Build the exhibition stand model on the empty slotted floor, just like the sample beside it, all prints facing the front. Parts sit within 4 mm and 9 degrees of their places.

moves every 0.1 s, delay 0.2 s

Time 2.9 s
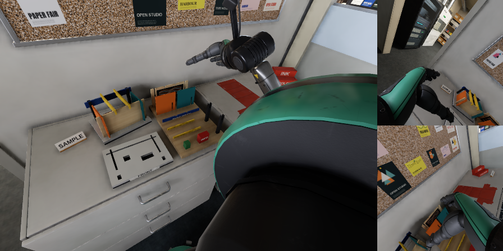C545 R514553381430552549558502581096t515488623i521606624m504606625r487607622l472604602e584584297 L407577274522532592598490481096t515512623i521394624m504394625r487393622l472396602e460603162 E450541

hold
B500497500
B500488499
B500476497
B501465496
B501456495
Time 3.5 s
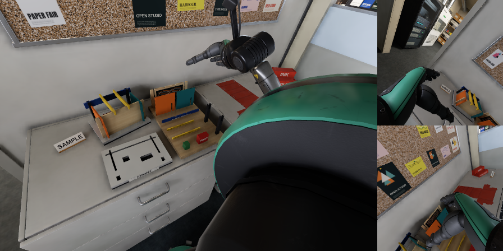C544 R516552382430552550559501581096t515488623i521606624m504606625r487607622l472604602e587584300 L409577276522532592598490480096t515512623i521394624m504394625r487393622l472396602e462603165 E450541

B501450495
B501447495
B501448495
B501452495
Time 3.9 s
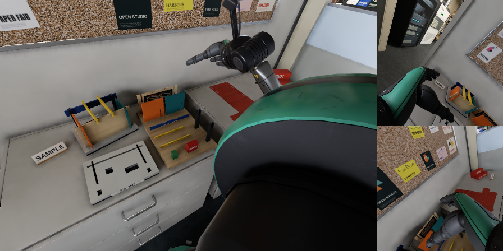C545 R516554381430552550559502580096t515488623i521606624m504606625r487607622l472604602e584585295 L408578276523532592597490480096t515512623i521394624m504394625r487393622l472396602e458604161 E450541

B500460496
B500470497
B500481498
hold
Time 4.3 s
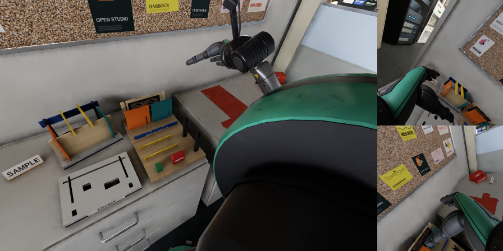C544 R515554384430552549558502581096t515488623i521606624m504606625r487607622l472604602e585584299 L408577277522532592598490481096t515512623i521394624m504394625r487393622l472396602e460603164 E450541

hold
hold
hold
hold
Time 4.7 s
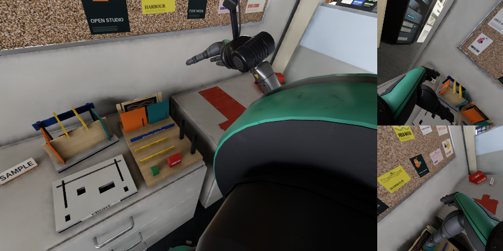C545 R514552384430552550559502581096t515488623i521606624m504606625r487607622l472604602e584583300 L406576279522532592597490480096t515512623i521394624m504394625r487393622l472396602e458602166 E450541

hold
hold
hold
hold
